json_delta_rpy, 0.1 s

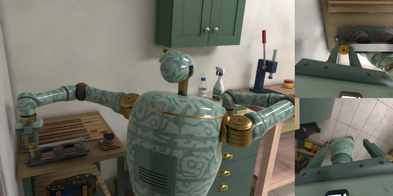R 432 -129 936, 0 0 -100, 0 -100 0, 110. L -194 610 952, -1 0 -100, 67 -74 -1, 30. Base. Camera -859 -369 1564, 83 46 -33, 49 -87 2

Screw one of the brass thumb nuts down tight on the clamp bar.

{"left": {"rotation": {"roll": 0.0, "pitch": 0.0, "yaw": -3.1}, "grip": 0.19}}
